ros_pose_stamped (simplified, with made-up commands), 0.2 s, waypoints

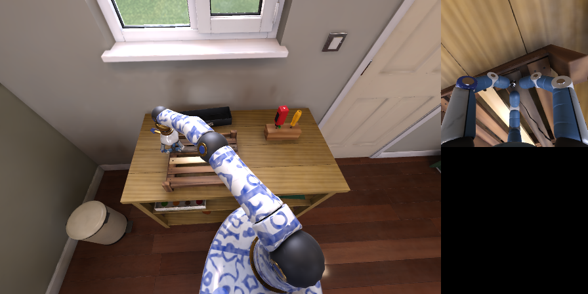R 482 496 53, 0 0 -100, 76 -65 0, 20, tips 0 -18 132, 15 9 132, -16 9 132. Base. Camera 11 163 810, 57 10 -82, 17 -99 0
pose: {position: {x: 0.4820, y: 0.4957, z: 0.0525}, orientation: {x: 0.909, y: 0.416, z: 0.001, w: 0.001}}
gripper: {position: 0.0195}
thumb: {thumb_x: 0.0000, thumb_y: -0.0177, thumb_z: 0.1323}
index: {index_x: 0.0151, index_y: 0.0086, index_z: 0.1322}
middle: {middle_x: -0.0156, middle_y: 0.0092, middle_z: 0.1320}
base: {forward: 0.0000, left: 0.0000, turn_left: 0.000}

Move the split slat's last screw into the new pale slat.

pose: {position: {x: 0.4805, y: 0.4966, z: 0.0502}, orientation: {x: 0.909, y: 0.416, z: 0.001, w: 0.001}}
gripper: {position: 0.0193}
thumb: {thumb_x: 0.0000, thumb_y: -0.0176, thumb_z: 0.1325}
index: {index_x: 0.0153, index_y: 0.0086, index_z: 0.1322}
middle: {middle_x: -0.0154, middle_y: 0.0085, middle_z: 0.1321}
base: {forward: -0.0002, left: 0.0001, turn_left: 0.000}
